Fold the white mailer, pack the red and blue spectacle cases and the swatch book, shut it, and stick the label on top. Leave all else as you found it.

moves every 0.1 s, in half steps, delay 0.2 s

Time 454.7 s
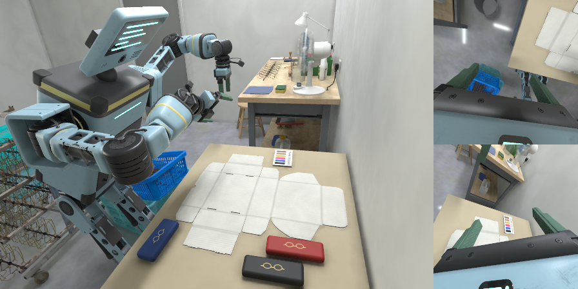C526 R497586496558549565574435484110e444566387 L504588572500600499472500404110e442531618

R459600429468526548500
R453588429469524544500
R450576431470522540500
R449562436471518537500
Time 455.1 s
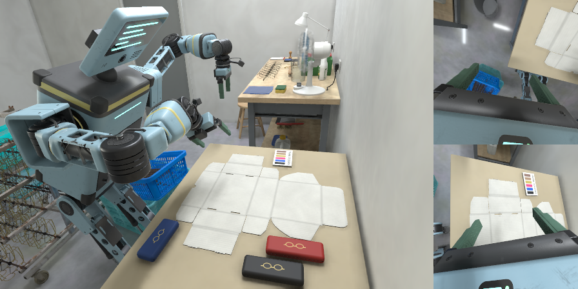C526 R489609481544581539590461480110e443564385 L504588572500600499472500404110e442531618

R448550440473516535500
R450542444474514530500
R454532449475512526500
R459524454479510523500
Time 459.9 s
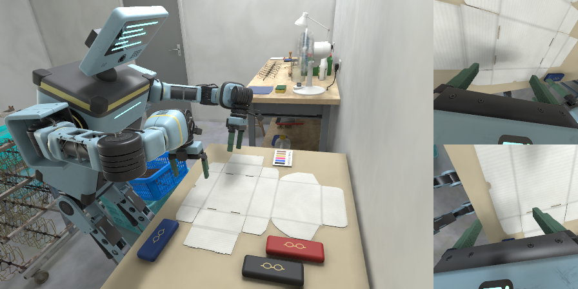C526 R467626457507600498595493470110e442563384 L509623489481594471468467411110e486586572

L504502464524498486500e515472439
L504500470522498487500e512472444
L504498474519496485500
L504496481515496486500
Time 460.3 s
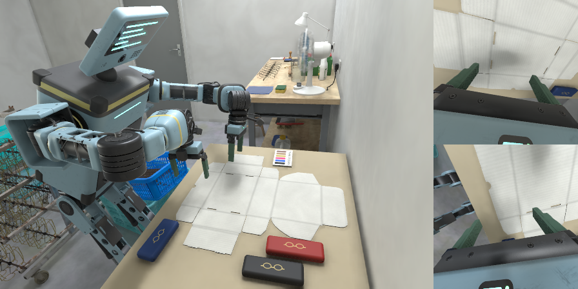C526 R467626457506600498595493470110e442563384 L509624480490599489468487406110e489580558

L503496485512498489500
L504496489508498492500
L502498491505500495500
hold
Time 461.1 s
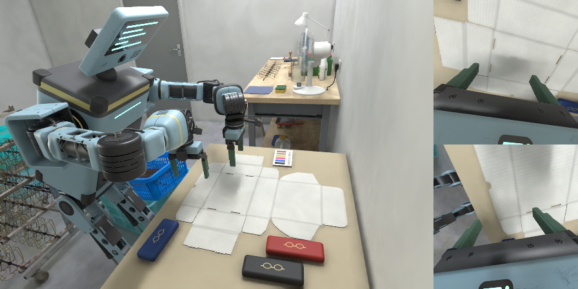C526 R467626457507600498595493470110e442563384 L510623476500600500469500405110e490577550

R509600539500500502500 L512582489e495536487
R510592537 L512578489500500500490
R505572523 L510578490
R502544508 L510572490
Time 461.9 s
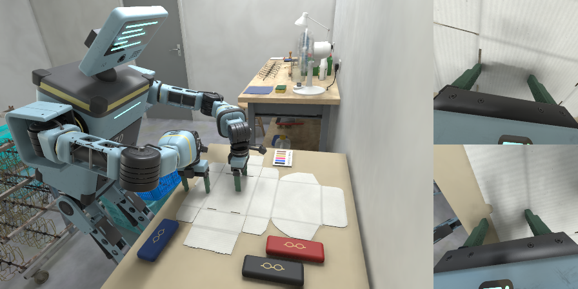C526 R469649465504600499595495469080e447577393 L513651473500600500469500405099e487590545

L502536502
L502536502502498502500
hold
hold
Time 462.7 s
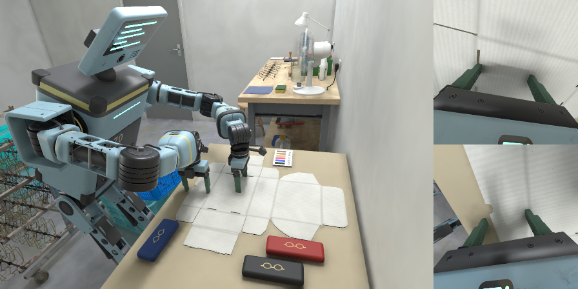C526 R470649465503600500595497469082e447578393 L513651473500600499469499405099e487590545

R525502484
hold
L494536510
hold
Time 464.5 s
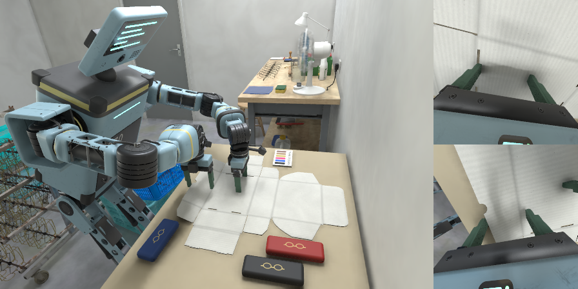C526 R474642463504600498595496470082e447573392 L514651473501600499470499405099e487590545

hold
R489504488e493492485
R466514475499502494500
R462530457
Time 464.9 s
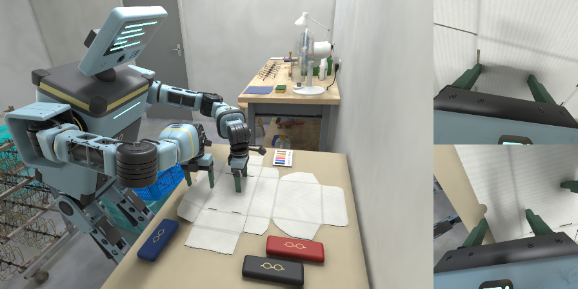C526 R473642462505600498595495470080e446573391 L514651473501600499470499405099e487590545

R476542448
R497530460
R516506482
R523474493
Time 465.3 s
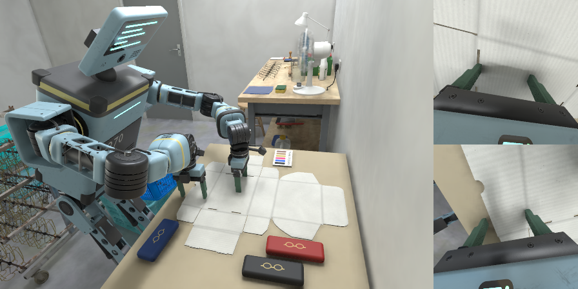C526 R467649453507600498595493469080e441576383 L514651473501600499470499405099e487590546

R525452494
R537442490
R548446485500502498486e502462500
R561458480
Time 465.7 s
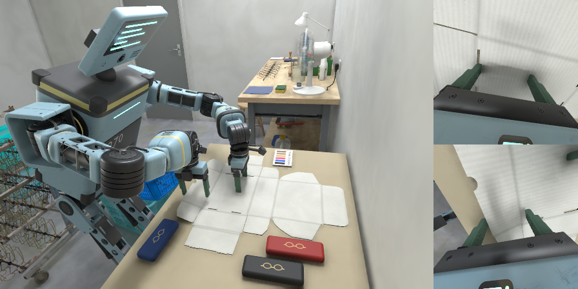C526 R471641452505600498595494470082e441571382 L514651473501600499470499405099e487590545

R569476478499502496468
R569494478
R565506479
R561518480
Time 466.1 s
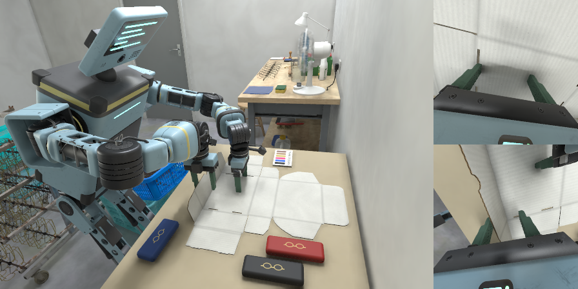C526 R483634448506600498595494469051e442567383 L514651473501600499470499404099e487590546

R557530481
R542530484
R519520492
R488494501499500496500e497488495
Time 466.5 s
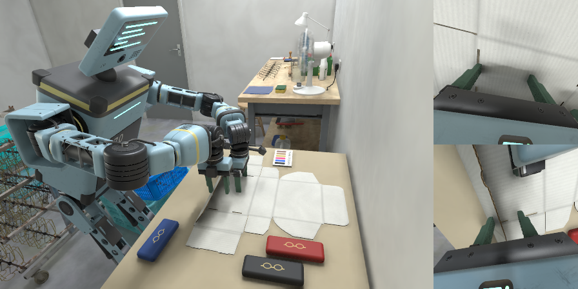C526 R494638445506600498595494469050e443571386 L514651473501600499470499404099e487590546

R458476503497500495500e487474480
R429476502495500489500e476476464
R412488491495500485500e467484454
R413504468495500485500e457492446
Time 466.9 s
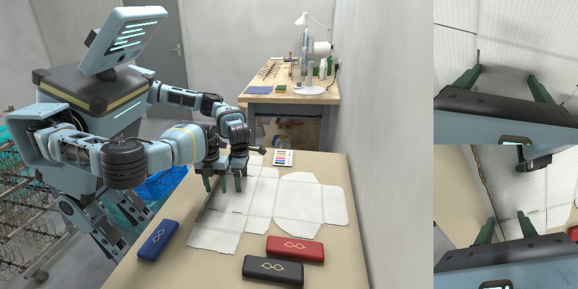C526 R485635445511599496594489469050e440567382 L514651473501600499470499404099e487590545

R424516445499500488500
R451528427514500489500
R480534420524500490500
R515514439520500496500
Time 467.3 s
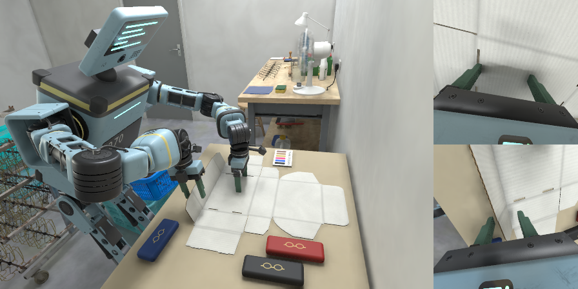C526 R469637435522598498593479469050e427568366 L514651473501600499470499404099e487590545

R544488466
R559474489
R560474501500502500500e529480520
R556478514500506500500
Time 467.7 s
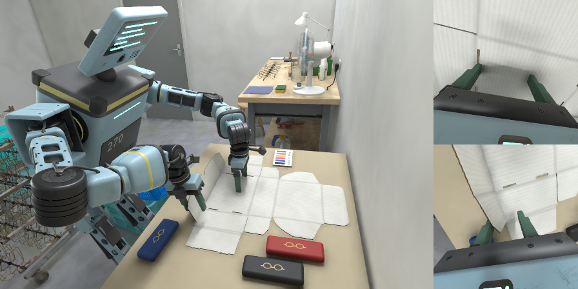C526 R476637426524597507592480467050e419569360 L514651473501600499470499404099e487590545

R555482527502512500500
R546488541506522501500
R536494549509530502500
R522502552509534502500
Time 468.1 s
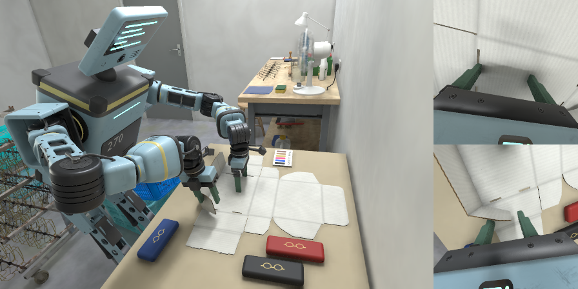C526 R486632431524597507589481458050e427567367 L514651473501600499470499404099e487590545

R508506552509534502500
R493514549509534502500e524506525
R483518545509534502500
R481518533506528501500
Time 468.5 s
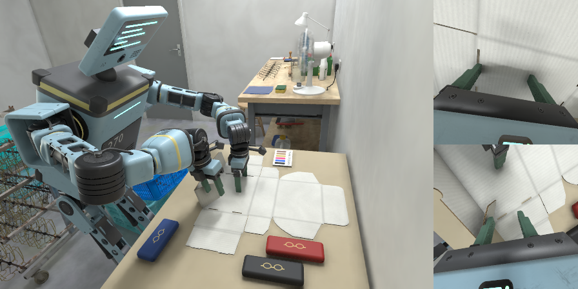C526 R488633442524597507576486436050e434569374 L514651473501600499470499404099e487590545

R486514522504522501500
R505504511503520505500
R524494505502520510506
R533490503501522512500
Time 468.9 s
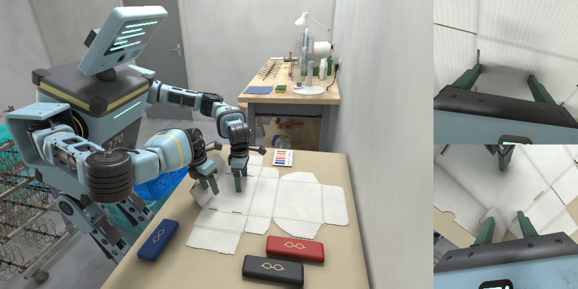C526 R485636447523597506563490423050e437571377 L514651473501600499470499404099e487590546

R533490501501520512500
R521494501502512508500
R508500500
hold
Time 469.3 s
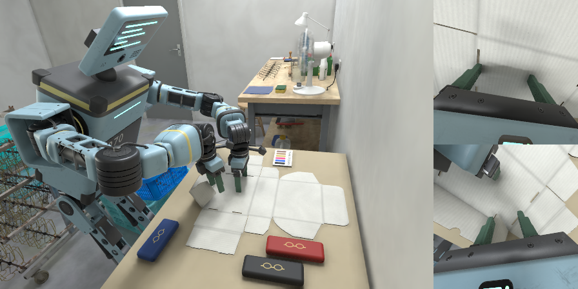C526 R491633448516599504552495415050e440570381 L514651473501600499470499404099e487590545

hold
hold
hold
hold
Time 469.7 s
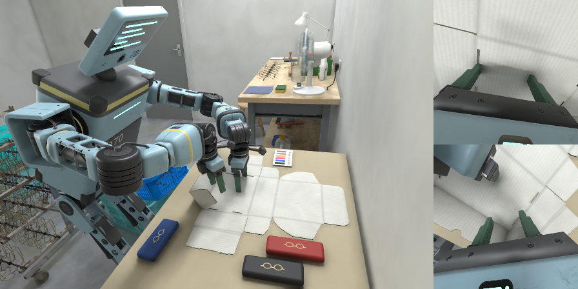C526 R491633448516599504552495415056e440570381 L514651473501600499470499404099e487590545

hold
R506504499
hold
hold
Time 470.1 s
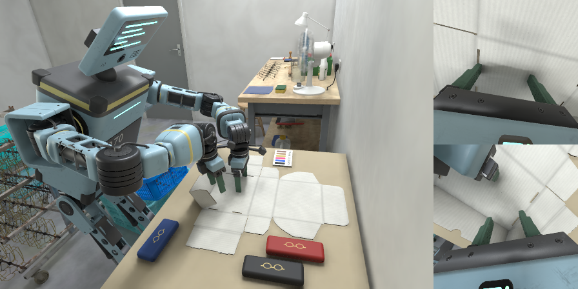C526 R491634447516599504552495415056e440570381 L514651473501600499470499404099e487590545

hold
R511510502499514504509 L501500514e504492509
R519520502500526508518 L515468523500502502496e508476519
R521524503500530508500 L549460536498500500500
R519520504500530508509 L571474543496498501495
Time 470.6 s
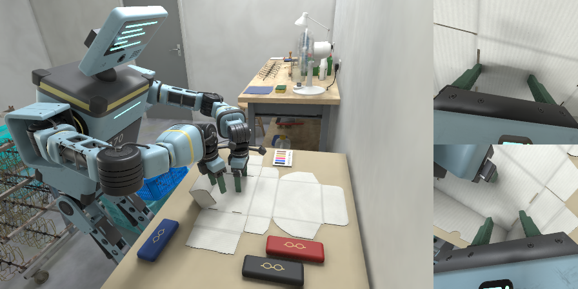C526 R493635448514599503546496412071e442572384 L514651474500600500470500405100e488588548

R517524502500532508500 L581492551495498503500
R519524504502532508509e514510526 L583498551495498503500
R519526504502530508500e514510528 L576512546494498501500
R519524502500530508508 L564526539496500501500
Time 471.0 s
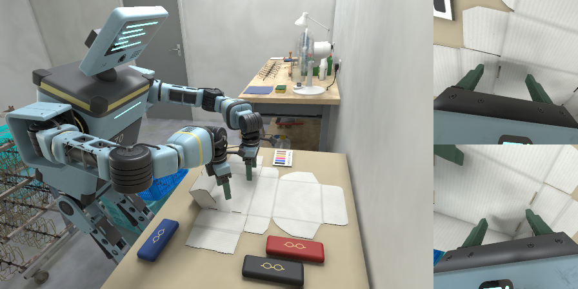C526 R497640448508600500525498403090e445574389 L529645484499600496471496404090e489585551

R519524502500530508500 L538534522498500500500
R519524502500528508500 L512534506
R511528502501518506500 L500522498
R502530502 L500508500
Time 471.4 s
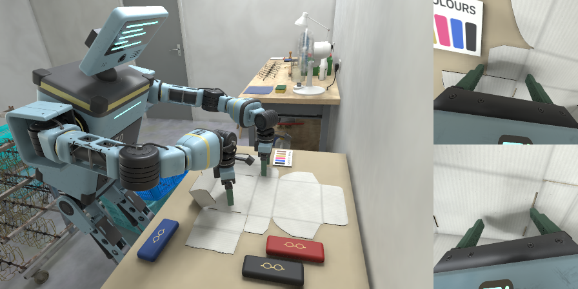C526 R501645449502600500502500400100e448577395 L540651491498600494472494404090e488587549

R500534500
R500532500
R500530498
R500530498498500500500
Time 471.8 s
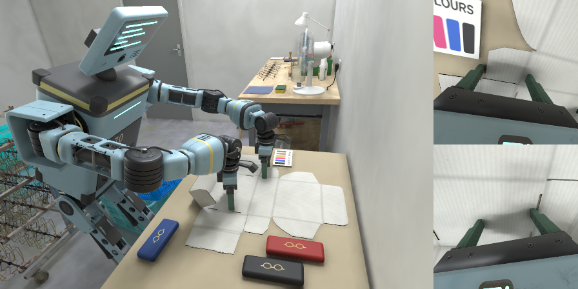C526 R502649449500600501497501400099e448580396 L540652491499600495472494404090e488587549

hold
hold
L497506488
L493504479
R498530498 L493502479
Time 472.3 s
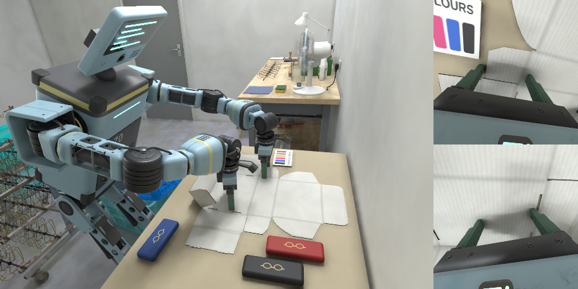C526 R502649449500600501497501400099e448580396 L540652491499600495472495404091e488587548

hold
hold
L497494488
L497484488
L497476486
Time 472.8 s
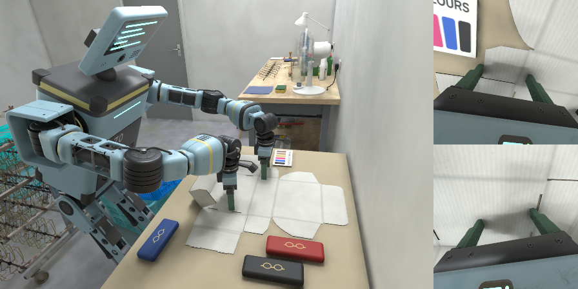C526 R502649449501600501497501400099e448580396 L540652490499600496472495404092e488587547

L496472484
L496472482
L496476480
L496486484
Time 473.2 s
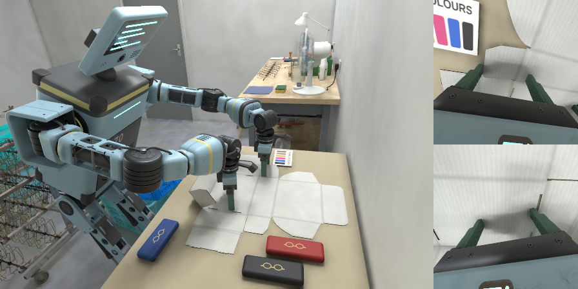C526 R502649449501600501497501400099e448580396 L540646489499600495472495404092e489585548

L497496486
hold
hold
L502508508
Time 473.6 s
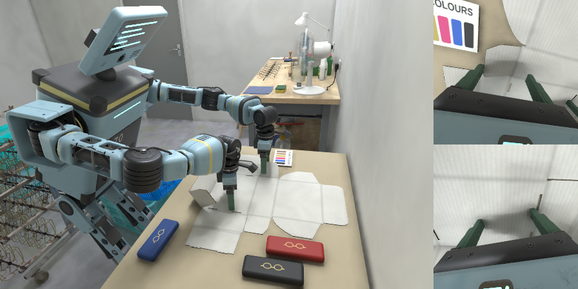C526 R502649449501600501497501400099e448580396 L539644488499600495472495404092e489584547

L505516523e502502526
L507532523
L506542509
L500532492
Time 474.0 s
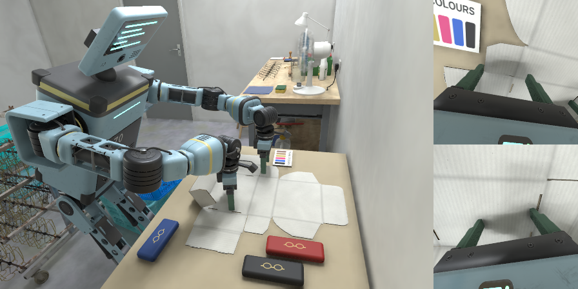C526 R502649449501600501497501400099e448580396 L540646491499600495472494404090e489585551

L498510484
L501478479
L507458478
L511450467
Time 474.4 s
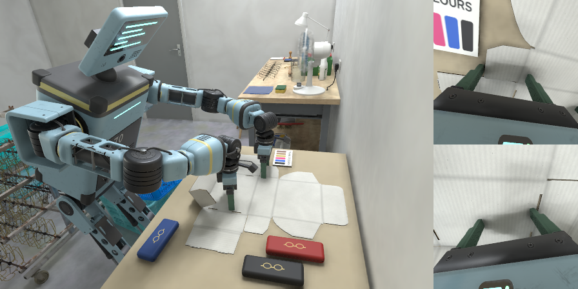C526 R502649449501600501497501400099e448580396 L539650490498600494472494404091e489586548

L514454460498502500493
L513466456
L511482459500500498480
L511496475501500496500
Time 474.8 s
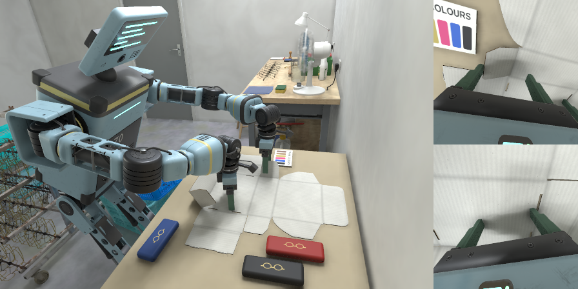C526 R502649449501600501496501400099e448580396 L541640484498600495472494404085e489581541

L510506490501500496478
L510508500501500496500
L508508500501500496479
L508508500501500496500
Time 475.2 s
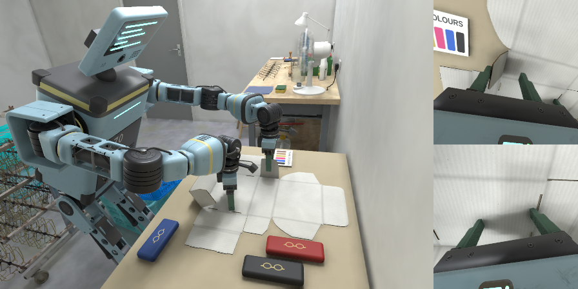C526 R502649449501600501496501400099e448580396 L543639480501600496472496404049e489580537

L508508500503500495479
L508508500503500495500
L506506501501500496500
L504506501501500496500
